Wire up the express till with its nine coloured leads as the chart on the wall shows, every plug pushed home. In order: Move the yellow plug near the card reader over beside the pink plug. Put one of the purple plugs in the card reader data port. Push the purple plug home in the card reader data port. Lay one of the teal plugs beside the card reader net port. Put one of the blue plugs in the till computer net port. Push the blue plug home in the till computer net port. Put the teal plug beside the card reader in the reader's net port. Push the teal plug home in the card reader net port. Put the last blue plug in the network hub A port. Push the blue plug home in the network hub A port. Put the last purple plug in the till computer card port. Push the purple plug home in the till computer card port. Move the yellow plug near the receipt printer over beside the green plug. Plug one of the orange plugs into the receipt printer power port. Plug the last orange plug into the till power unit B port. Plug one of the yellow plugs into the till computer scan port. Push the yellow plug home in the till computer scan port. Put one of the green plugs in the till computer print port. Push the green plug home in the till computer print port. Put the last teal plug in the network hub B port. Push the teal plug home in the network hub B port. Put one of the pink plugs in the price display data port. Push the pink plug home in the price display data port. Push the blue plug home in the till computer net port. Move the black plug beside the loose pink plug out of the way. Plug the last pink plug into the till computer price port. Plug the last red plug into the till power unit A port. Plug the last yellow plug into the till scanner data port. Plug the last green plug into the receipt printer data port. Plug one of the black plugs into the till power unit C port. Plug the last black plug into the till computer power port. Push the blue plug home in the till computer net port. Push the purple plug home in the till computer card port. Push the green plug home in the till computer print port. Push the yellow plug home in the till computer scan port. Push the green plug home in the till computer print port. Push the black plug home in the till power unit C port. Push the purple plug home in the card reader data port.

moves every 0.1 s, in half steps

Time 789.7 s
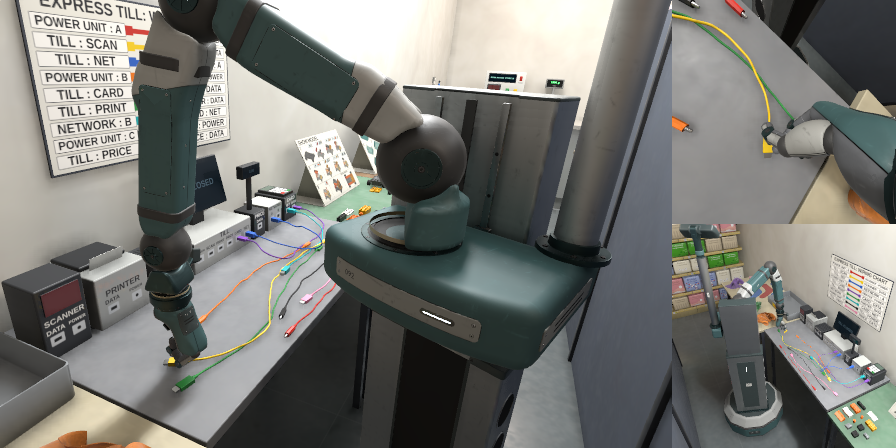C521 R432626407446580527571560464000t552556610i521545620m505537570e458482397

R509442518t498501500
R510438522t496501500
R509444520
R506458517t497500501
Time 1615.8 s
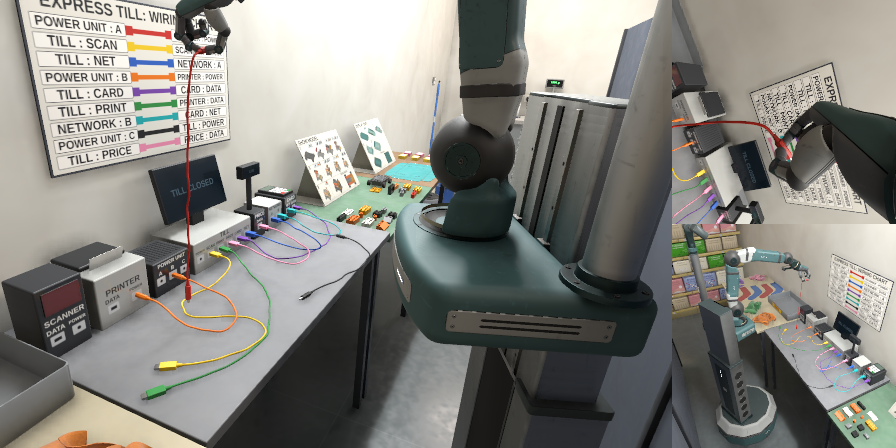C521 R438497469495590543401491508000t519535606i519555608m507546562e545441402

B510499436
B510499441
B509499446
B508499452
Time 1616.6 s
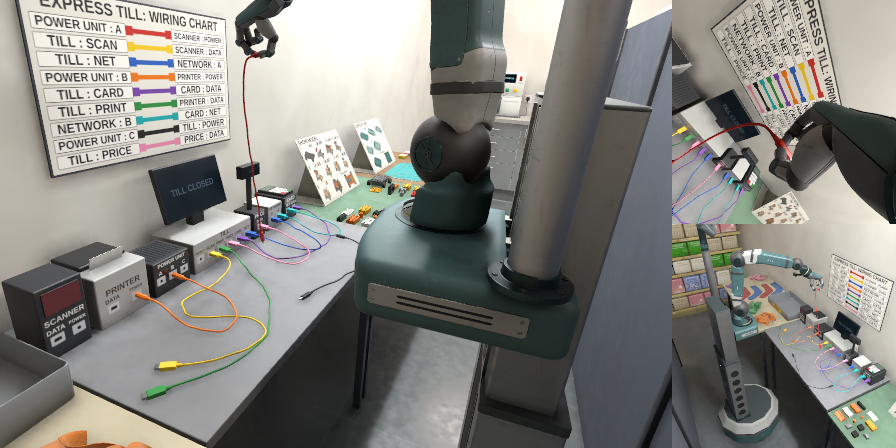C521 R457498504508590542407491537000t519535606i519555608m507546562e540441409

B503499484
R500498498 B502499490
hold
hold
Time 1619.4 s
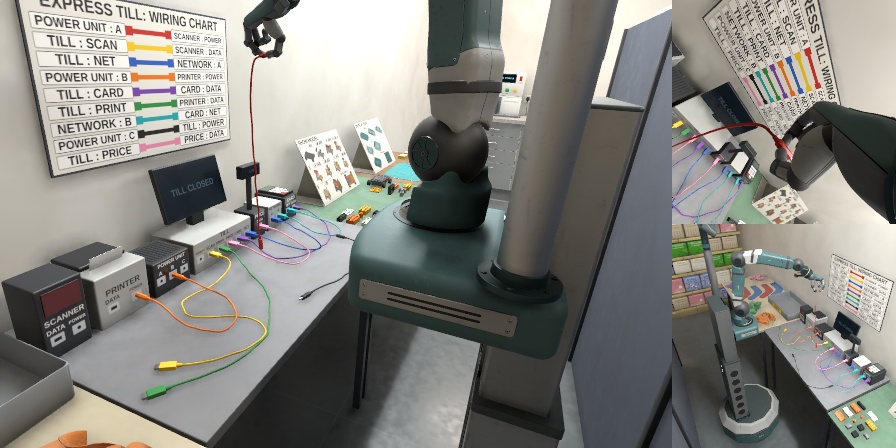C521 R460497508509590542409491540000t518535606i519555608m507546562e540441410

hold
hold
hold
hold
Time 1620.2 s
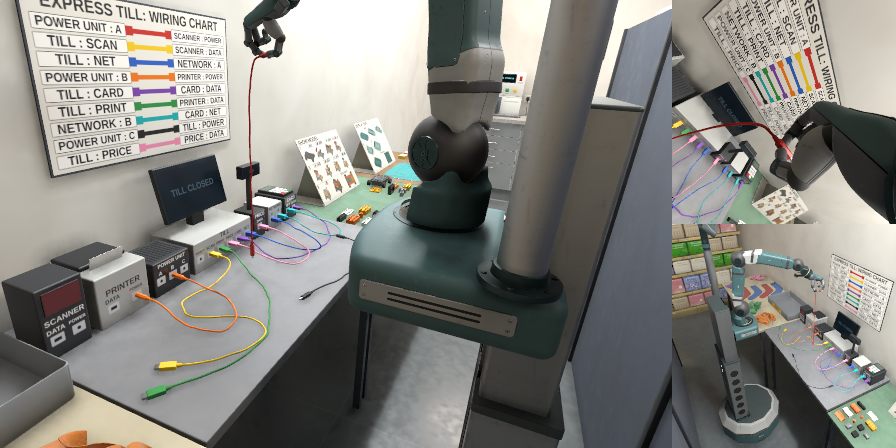C521 R460497508509590542409491540000t518535606i519555608m507546562e540441410

hold
hold
hold
Rt500513493i503486490
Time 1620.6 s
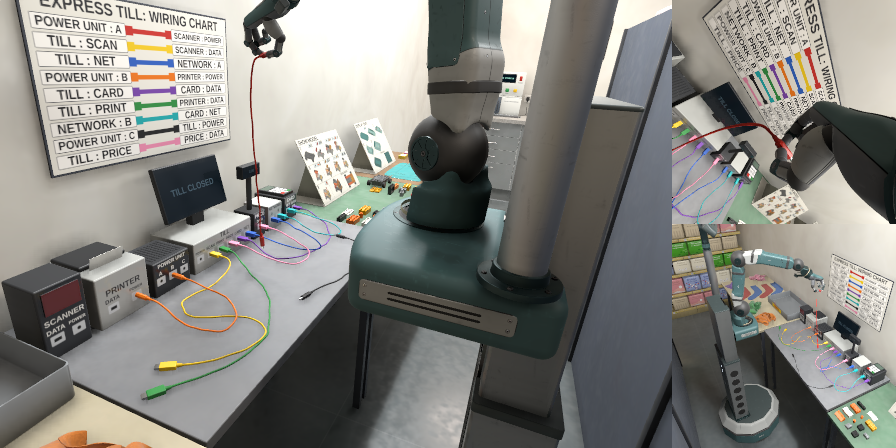C521 R460497508509590542409491540000t518535606i519555608m507546562e540441410

hold
hold
hold
hold
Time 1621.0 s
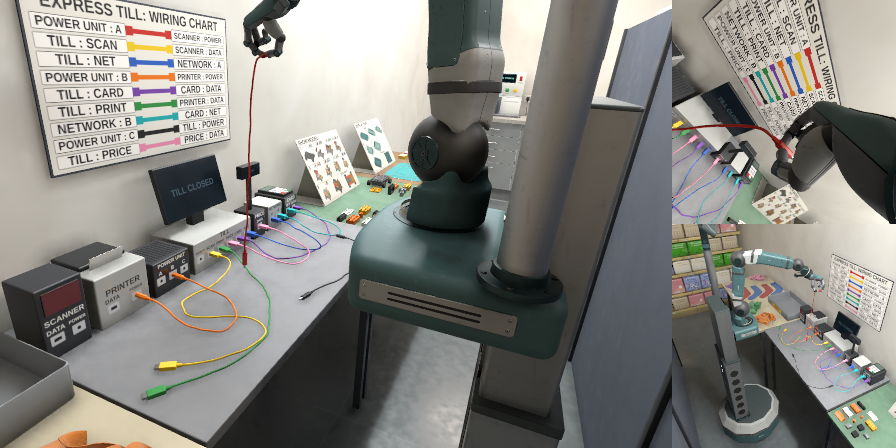C521 R460497508509590542409491540000t517535606i519555608m507546562e540441410

hold
hold
hold
hold
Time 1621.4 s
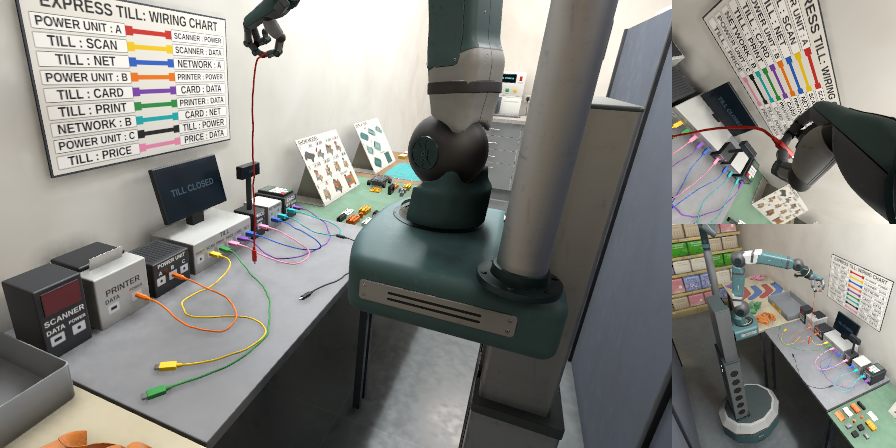C521 R460497508509590542409491540000t516535606i519555608m507546562e540441410

hold
hold
hold
hold
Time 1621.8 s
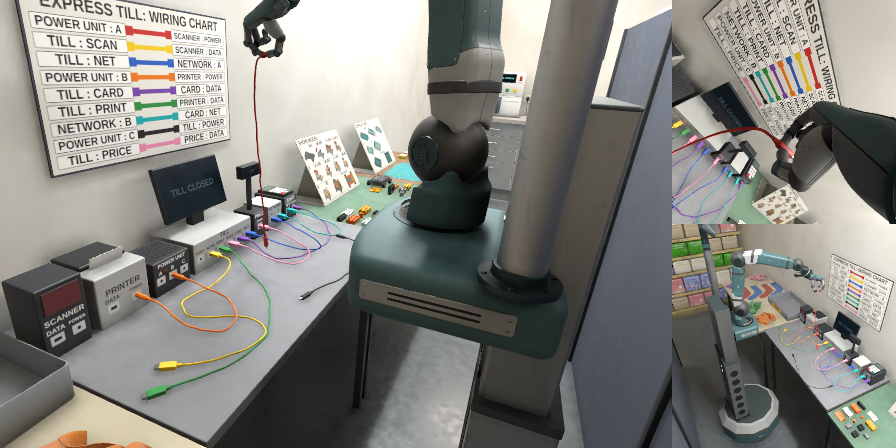C521 R460497508509590542409491540000t516535606i519555608m507546562e540441410

hold
hold
hold
hold
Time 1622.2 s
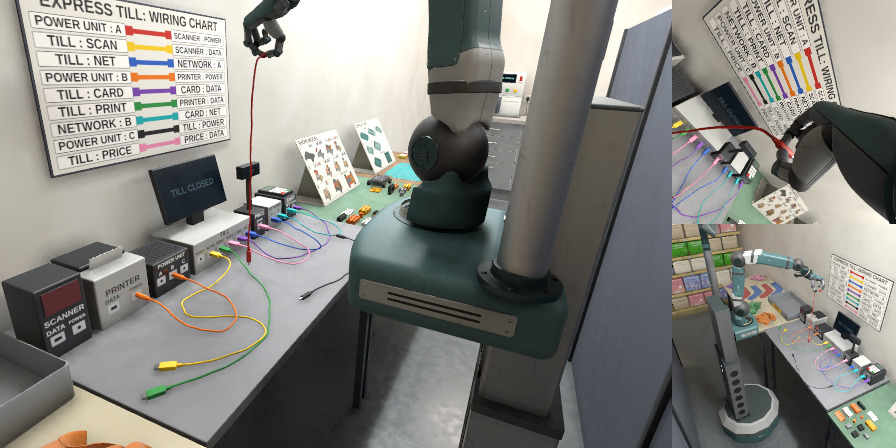C521 R460497508509590542409491540000t516535606i519555608m507546562e540441410

hold
hold
hold
hold
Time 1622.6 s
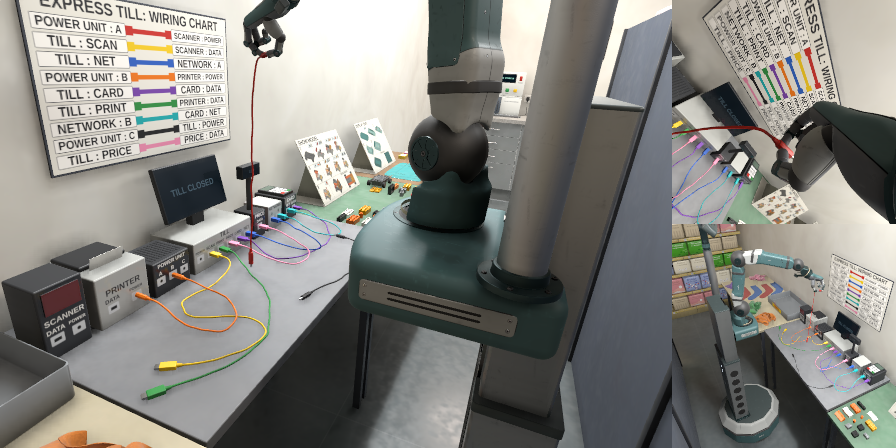C521 R460497508509590542409491540000t516535606i519555608m507546562e540441410

hold
hold
hold
hold
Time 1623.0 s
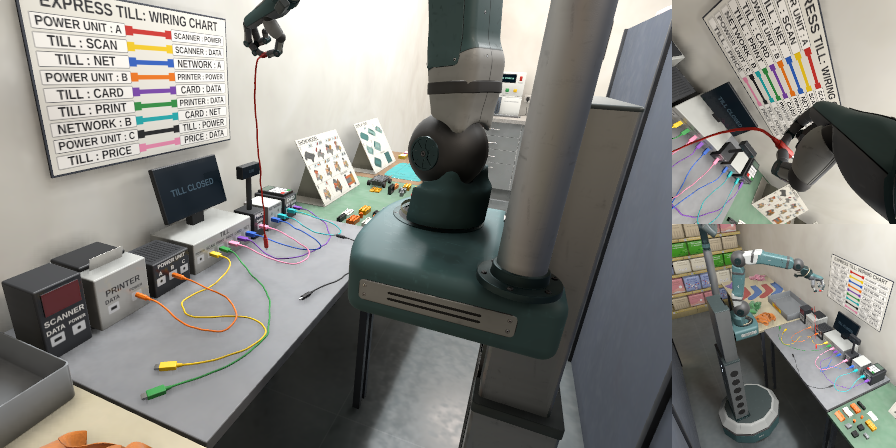C521 R460497508509590542409491540000t516535606i519555608m507546562e540441410

hold
Rt503513493
hold
hold
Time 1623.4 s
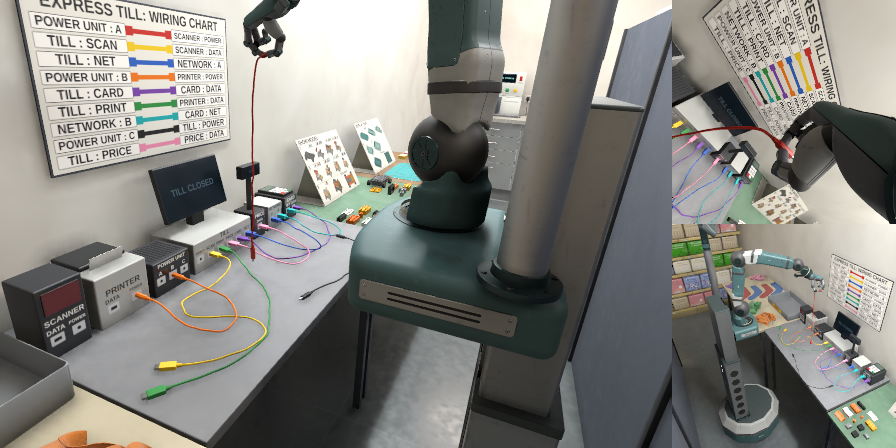C521 R460497508509590542409491540000t516535606i519555608m507546562e540441410

hold
hold
hold
hold
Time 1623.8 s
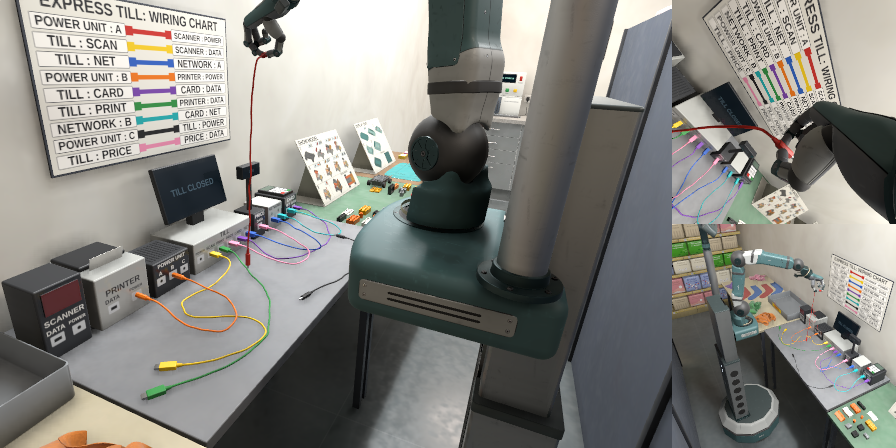C521 R460497508509590542409491540000t516535606i519555608m507546562e540441410

hold
hold
hold
hold
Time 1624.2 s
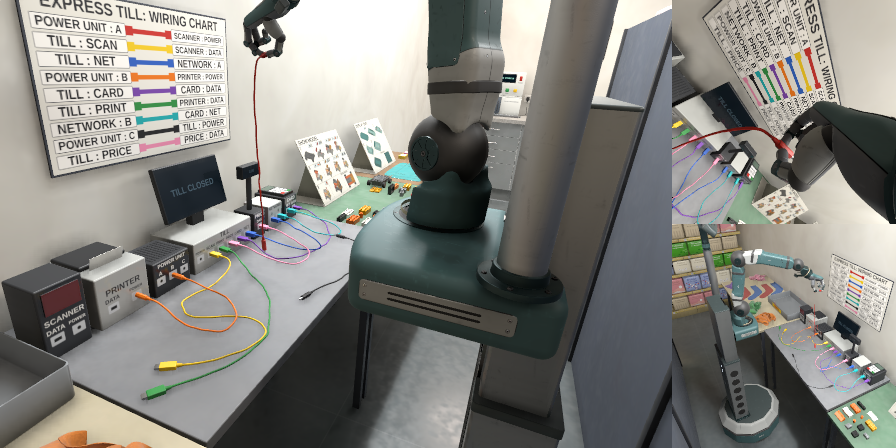C521 R460497508509590542409491540000t516535606i519555608m507546562e540441410

hold
hold
hold
hold
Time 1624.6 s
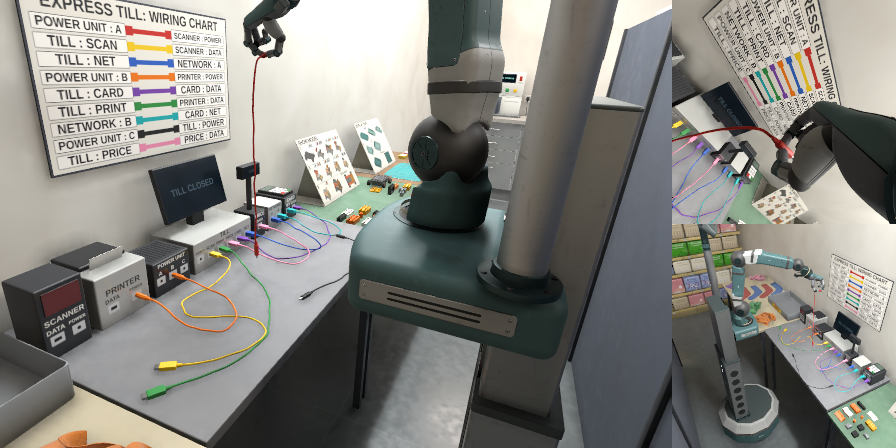C521 R460497508509590542409491540000t516535606i519555608m507546562e540441410

hold
hold
hold
hold
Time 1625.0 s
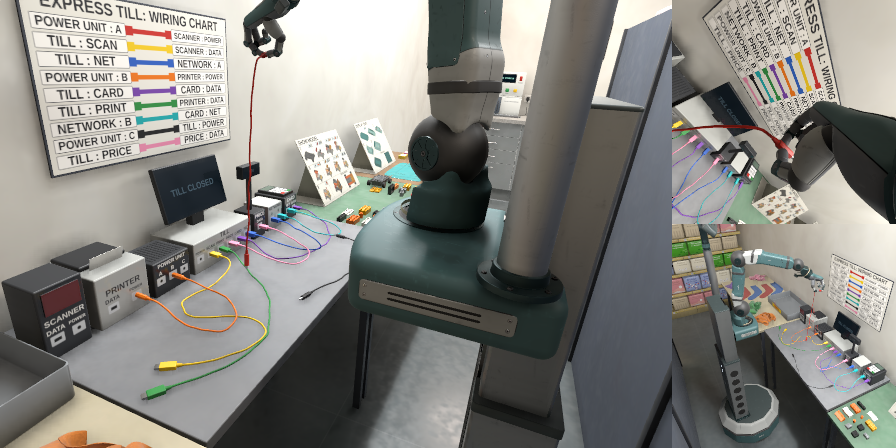C521 R460497508509590542409491540000t516535606i519555608m507546562e540441410

hold
Rt504513493
hold
hold
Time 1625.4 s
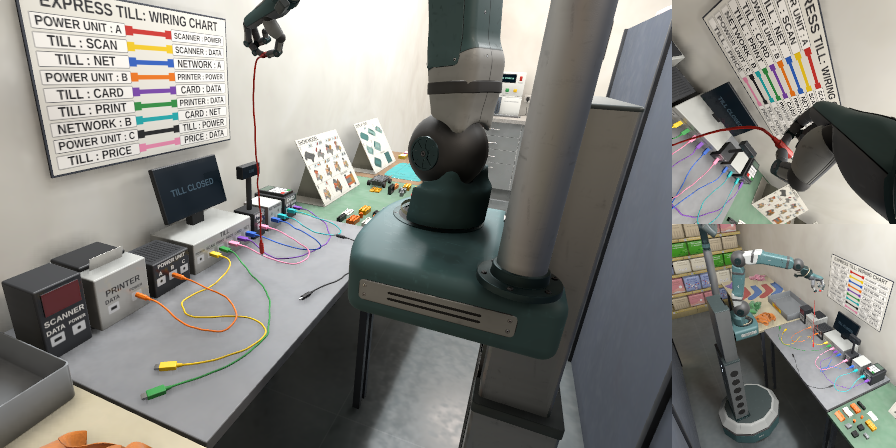C521 R460497508509590542409491540000t517535606i519555608m507546562e540441410

hold
hold
hold
hold
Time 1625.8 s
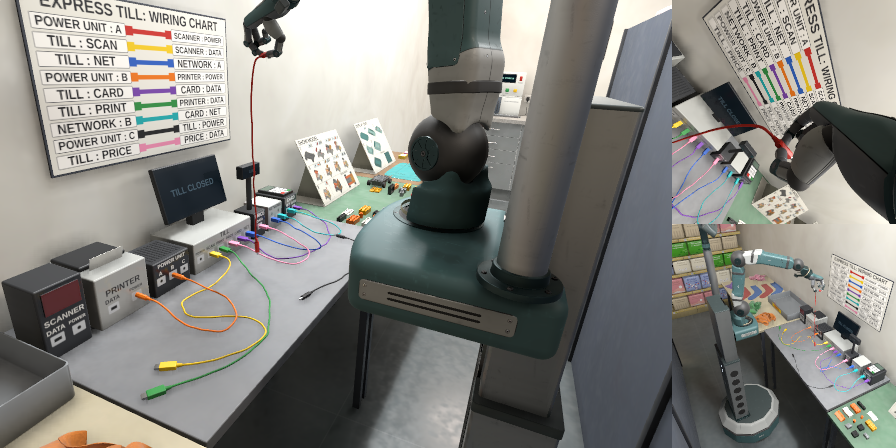C521 R460497508509590542409491540000t518535606i519555608m507546562e540441410

hold
hold
hold
hold
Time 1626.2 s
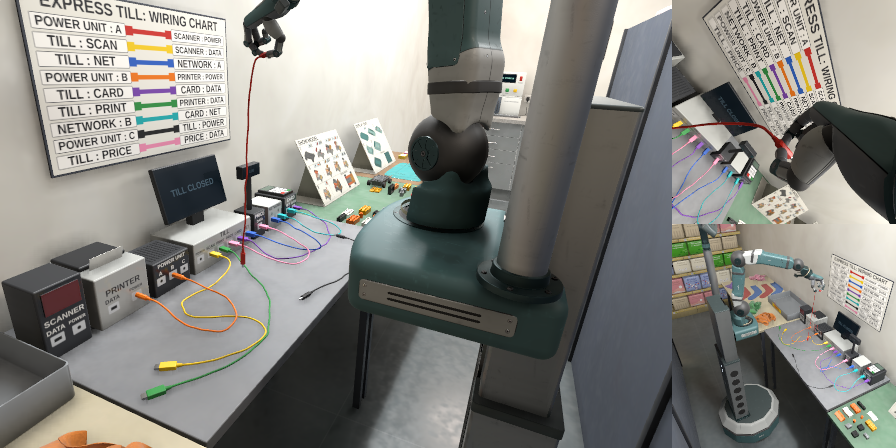C521 R460497508509590542409491540000t518535606i519555608m507546562e540441410

hold
hold
hold
hold
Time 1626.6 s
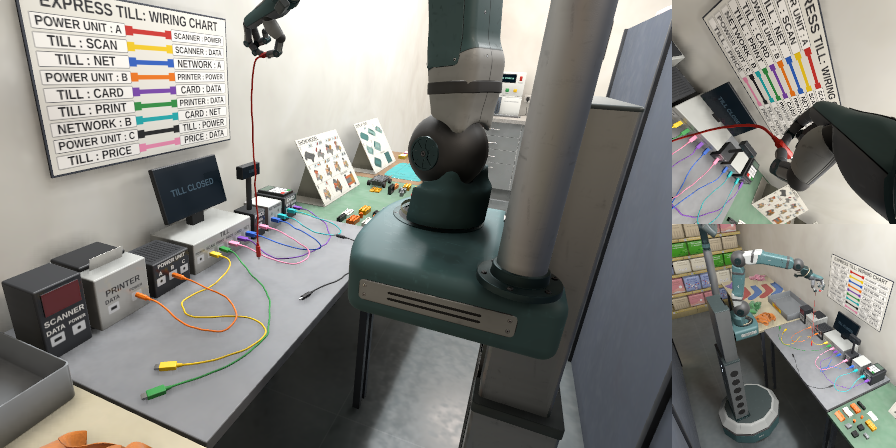C521 R460497508509590542409491540000t518535606i519555608m507546562e540441410

hold
hold
hold
hold
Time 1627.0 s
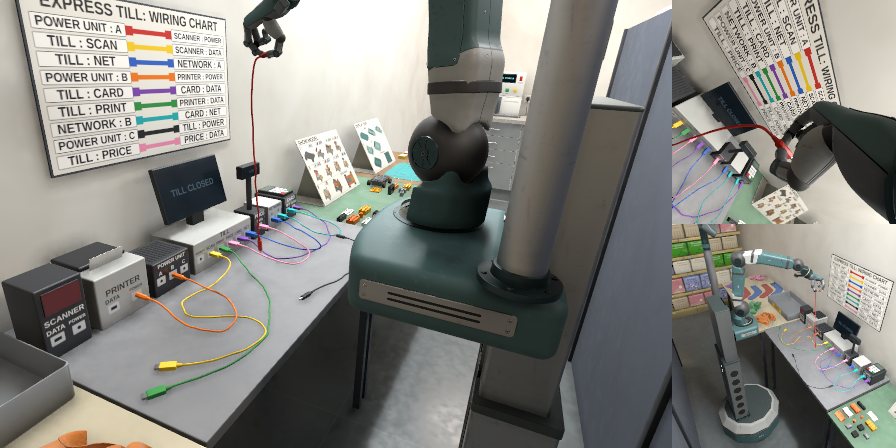C521 R460497508509590542409491540000t518535606i519555608m507546562e540441410

hold
hold
hold
hold
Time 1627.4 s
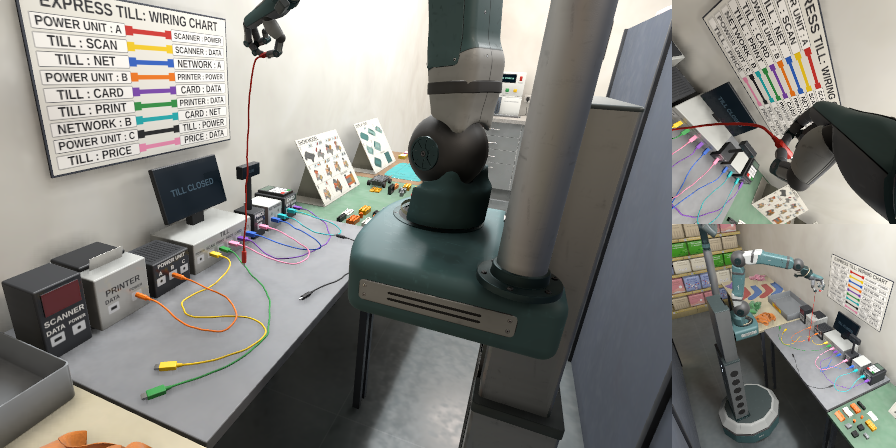C521 R460497508509590542409491540000t518535606i519555608m507546562e540441410

hold
hold
hold
hold
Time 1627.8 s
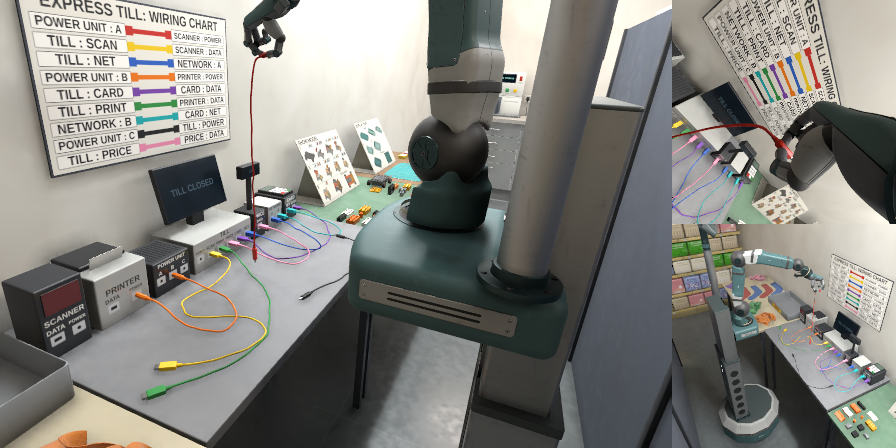C521 R460497508509590542409491540000t518535606i519555608m507546562e540441410

hold
hold
hold
hold
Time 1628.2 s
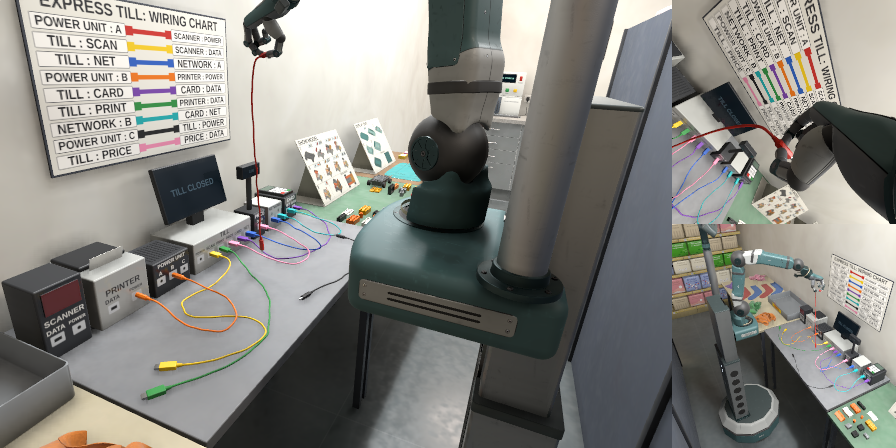C521 R460497508509590542409491540000t518535606i519555608m507546562e540441410

hold
hold
hold
hold
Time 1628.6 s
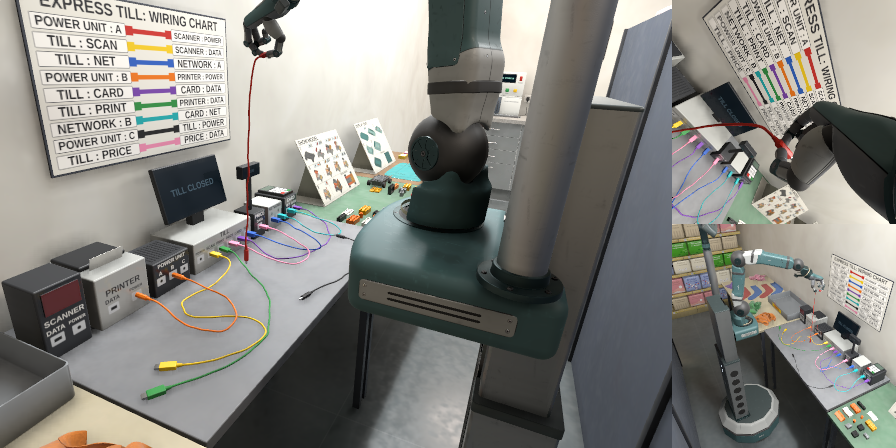C521 R460497508509590542409491540000t518535606i519555608m507546562e540441410

hold
hold
hold
hold
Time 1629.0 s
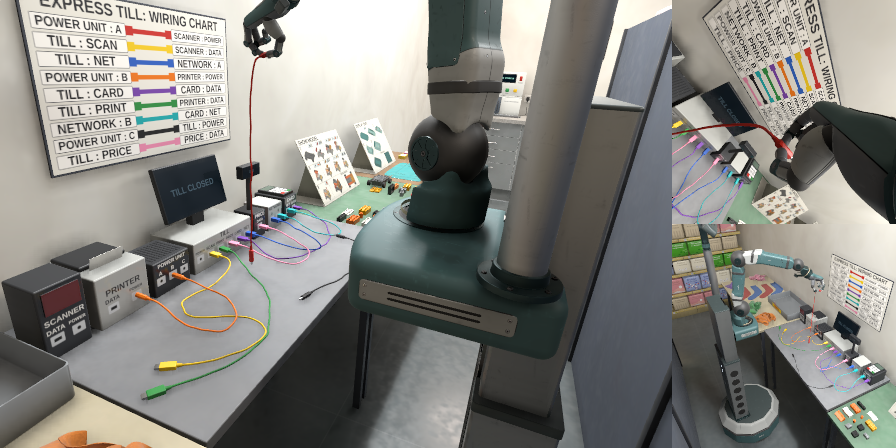C521 R460497508509590542409491540000t518535606i519555608m507546562e540441410

hold
hold
hold
hold
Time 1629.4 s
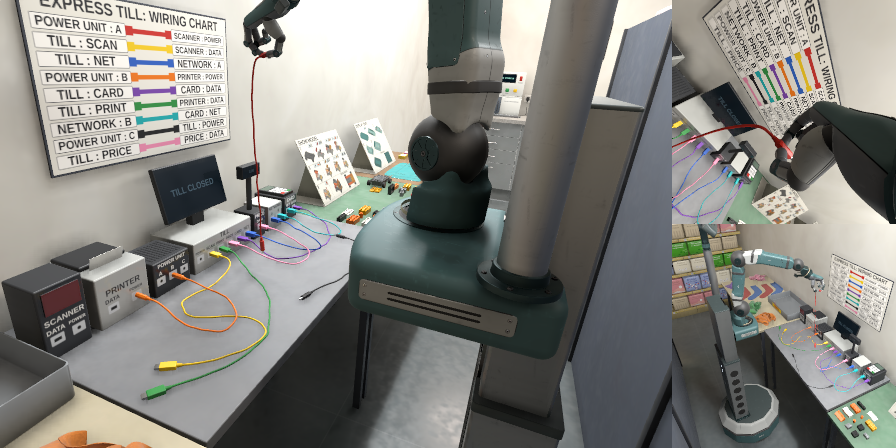C521 R460497508509590542409491540000t518535606i519555608m507546562e540441410

hold
hold
hold
hold
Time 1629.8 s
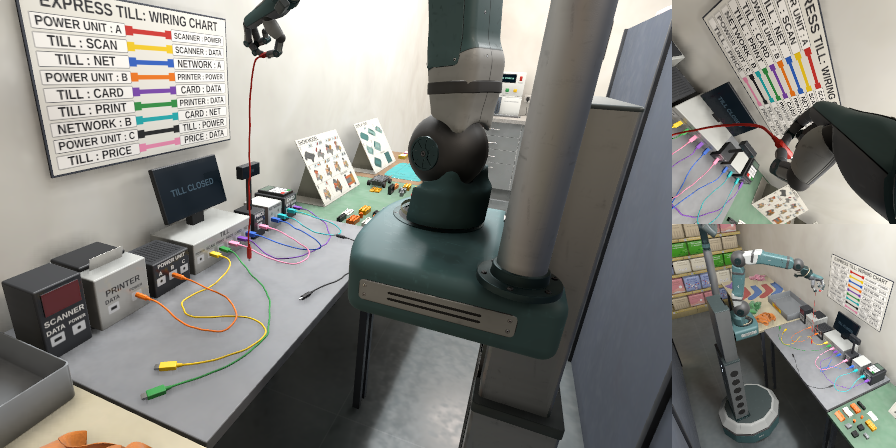C521 R460497508509590542409491540000t518535606i519555608m507546562e540441410

hold
hold
hold
hold
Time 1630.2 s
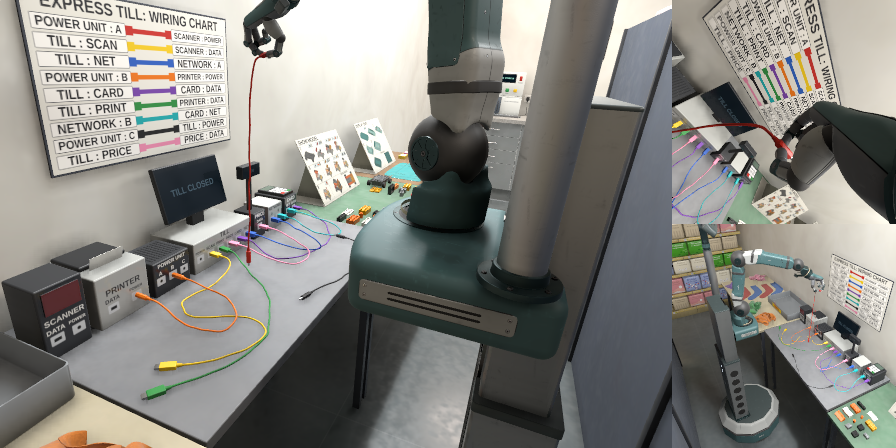C521 R460497508509590542409491540000t518535606i519555608m507546562e540441410

hold
hold
hold
hold
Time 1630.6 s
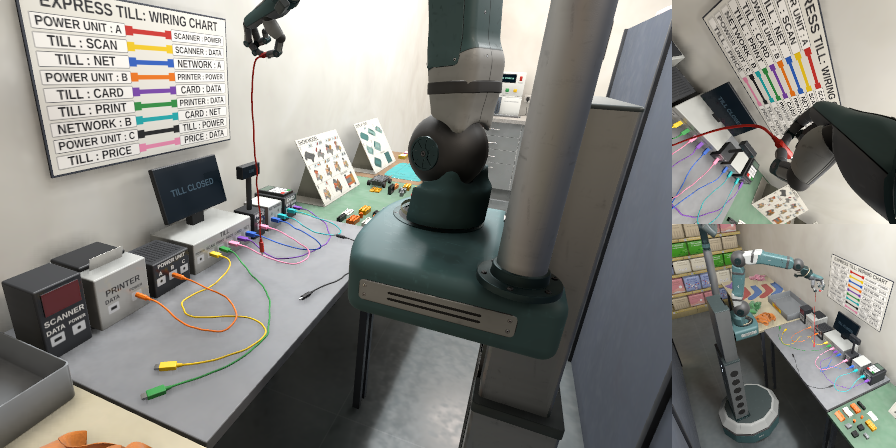C521 R460497508509590542409491540000t518535606i519555608m507546562e540441410

hold
hold
hold
hold
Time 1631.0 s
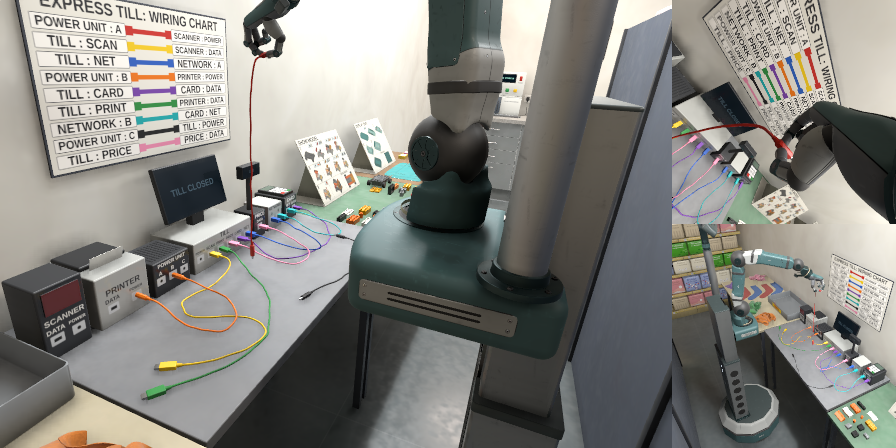C521 R460497508509590542409491540000t518535606i519555608m507546562e540441410

R502500500
R513508503500502498500
R526518504
R532522504501504496500
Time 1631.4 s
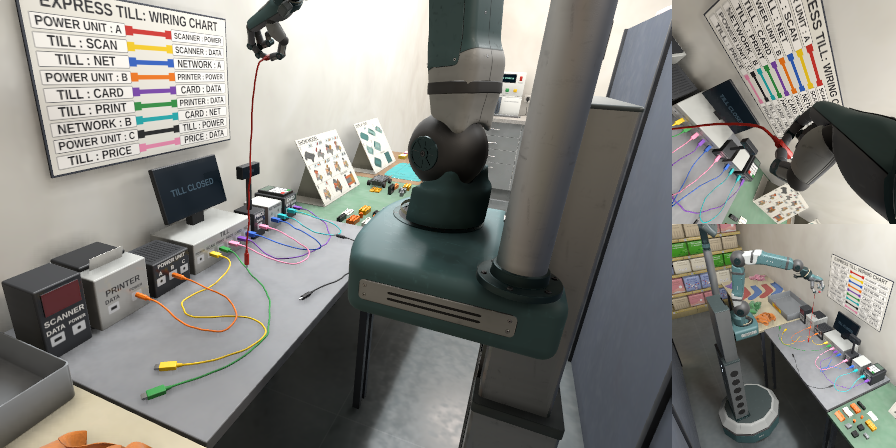C521 R463499508510590542409492540000t518535606i519555608m507546562e540441410

R534522506
R535522508501504496500
R535524508499504496500
R534522506499504496500
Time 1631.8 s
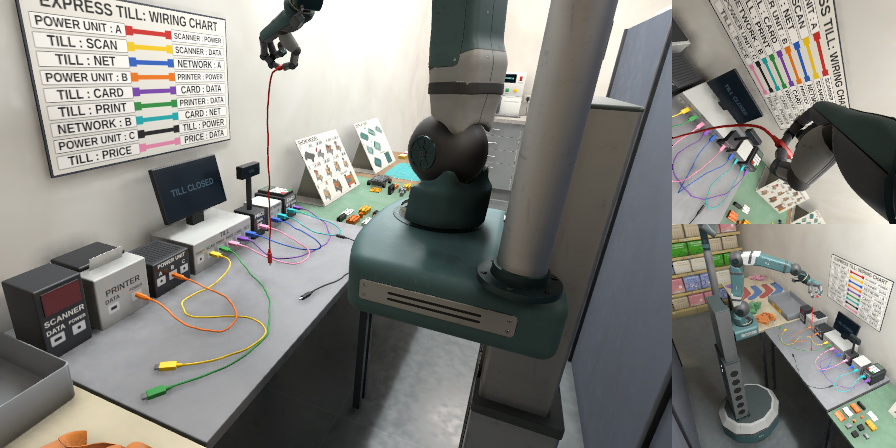C521 R469503509513590542410494542000t518535606i519555608m507546562e542441408

R534522506501504496500
R535522508501504496500t501513494
R535522508501504496500
R534524506499504494500
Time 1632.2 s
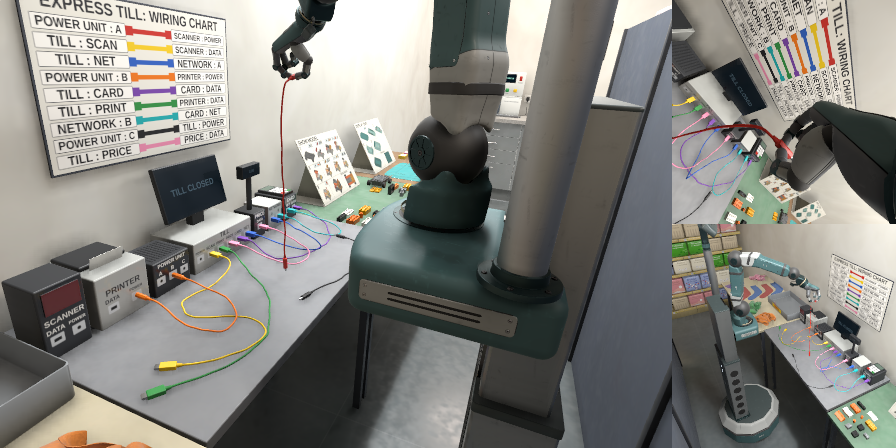C521 R477509511518589542411496545000t518535606i519555608m507546562e543441407

R534524506499504494500
R532524504
R528524503501502496500
R517526496
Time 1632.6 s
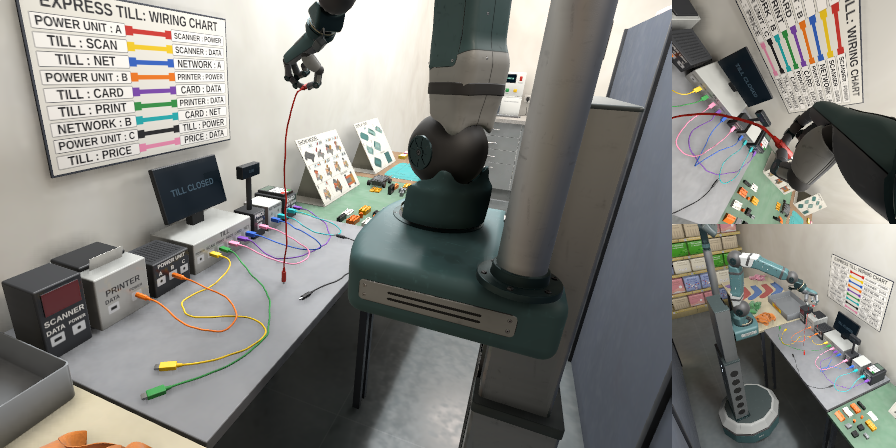C521 R483514511521589541412499547000t517535606i519555608m507546562e543441406

R506526490500500498500
R497526486497498497500
R489526482497494497500
R477532475497490497500
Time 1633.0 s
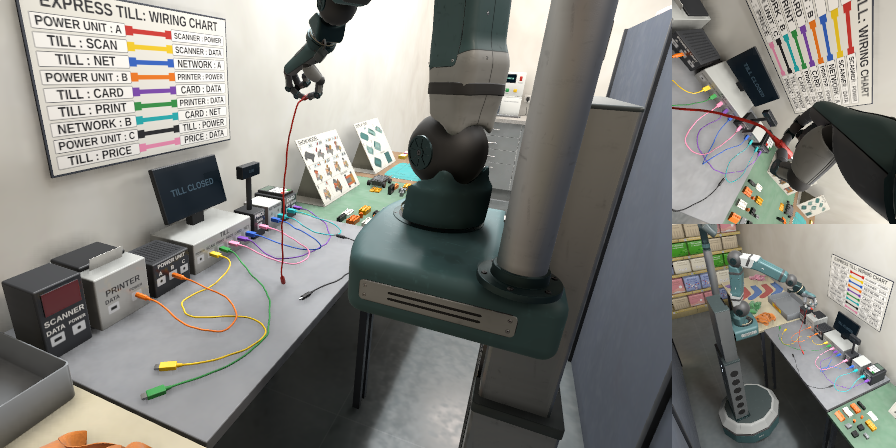C521 R484520508522589540411502545000t517535606i519555608m507546562e543441407

R466538469499486494500
R459542467498482492500
R456542464496480491500
R455542462496480491500
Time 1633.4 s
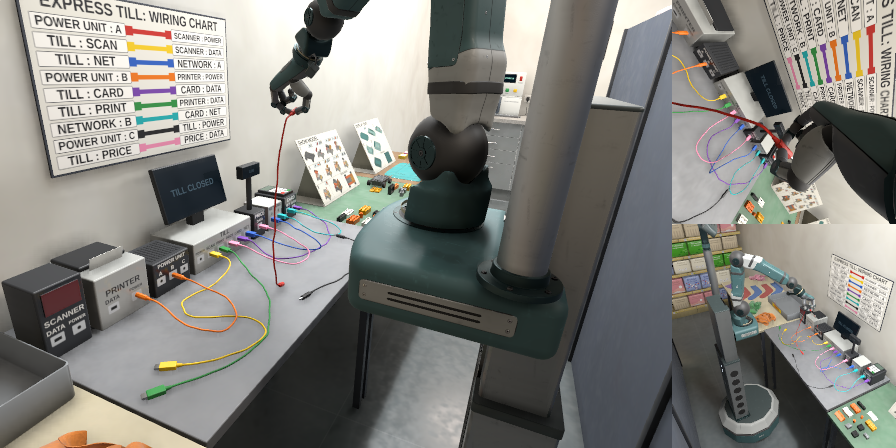C521 R476529502522589541406508533000t517535606i519555608m507546562e541441409

R455542462498480492500
R455542462498480492500
R455542462498480492500
R457542459498478490500
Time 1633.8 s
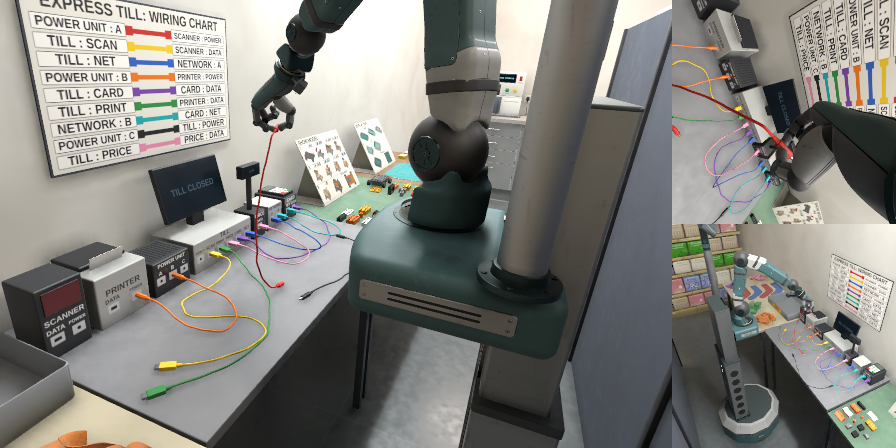C521 R468537495521588543403513521000t517535606i519555608m507546562e536442413

R456542457498478490500
R456540457498478492500
R456540457498478492500
R456540457498478492500
